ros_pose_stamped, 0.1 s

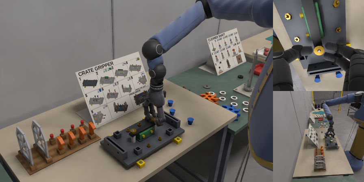R 550 -287 92, 1 0 -100, 69 -72 0, 28, tips 0 -26 158, 15 25 161, -15 25 160. Base. Camera 273 826 919, 27 -82 -50, -95 -32 1
pose: {position: {x: 0.5498, y: -0.2875, z: 0.0923}, orientation: {x: 0.927, y: 0.374, z: 0.004, w: 0.000}}
gripper: {position: 0.0282}
thumb: {thumb_x: 0.0000, thumb_y: -0.0259, thumb_z: 0.1584}
index: {index_x: 0.0152, index_y: 0.0248, index_z: 0.1605}
middle: {middle_x: -0.0152, middle_y: 0.0248, middle_z: 0.1603}
base: {forward: 0.0000, left: 0.0000, turn_left: 0.000}

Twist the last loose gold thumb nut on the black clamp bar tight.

pose: {position: {x: 0.5497, y: -0.2876, z: 0.0923}, orientation: {x: 0.928, y: 0.373, z: 0.004, w: 0.000}}
gripper: {position: 0.0159}
thumb: {thumb_x: 0.0000, thumb_y: -0.0210, thumb_z: 0.1584}
index: {index_x: 0.0152, index_y: 0.0188, index_z: 0.1605}
middle: {middle_x: -0.0152, middle_y: 0.0148, middle_z: 0.1602}
